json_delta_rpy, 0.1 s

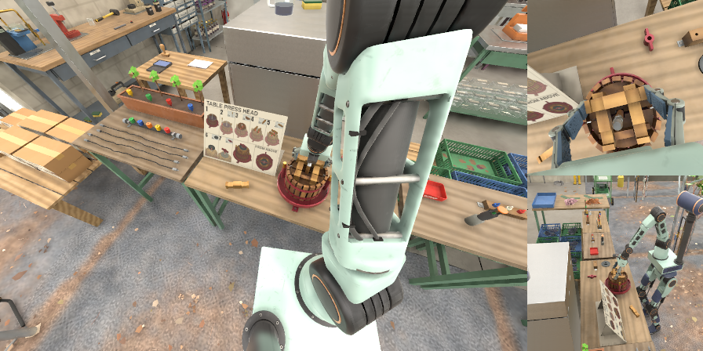R 486 13 963, 40 -9 -91, -21 -98 0, 113. Base. Camera -9 145 1540, 56 8 -82, 14 -99 0

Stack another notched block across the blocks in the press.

{"arm": {"position": {"x": 0.0, "y": -0.1, "z": -0.3}, "grip": 0.75}}
